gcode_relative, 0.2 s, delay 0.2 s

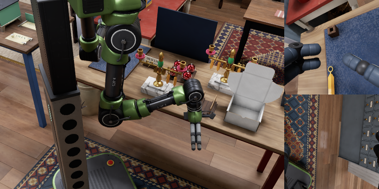R 343 -412 209, -17 -61 -77, -51 -62 60, 126, tips 0 -75 146, 12 74 147, -12 74 147. L 403 635 122, 40 68 -61, 42 -73 -54, 29, tips 0 24 130, 12 -22 131, -12 -22 131. Base. Camera -271 -1073 1221, 35 67 -66, 91 -42 5

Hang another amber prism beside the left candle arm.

T1 G91 G1 X-0.1 Y0.3 Z0.2
T2 G91 G1 X-7.3 Y8.8 Z-29.2 A-15.6 B3.1 C-1.9 S29.2
